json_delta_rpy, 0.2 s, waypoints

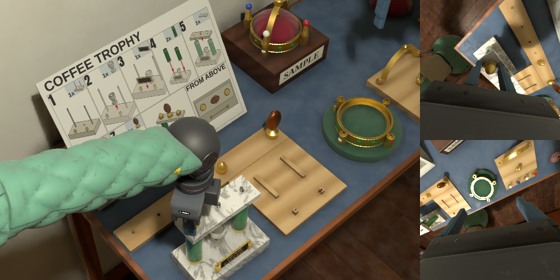R 743 -493 1096, 0 0 -100, 0 -100 0, 110. L 578 45 954, 0 0 -100, 79 -62 0, 36. Camera 17 292 1935, 56 -28 -78, -44 -90 0

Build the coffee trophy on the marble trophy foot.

{"right": {"position": {"x": 0.0, "y": -0.3, "z": -0.2}}, "left": {"position": {"x": 0.2, "y": -0.6, "z": 0.0}, "rotation": {"roll": 0.0, "pitch": 0.0, "yaw": -0.1}, "grip": 0.01}}
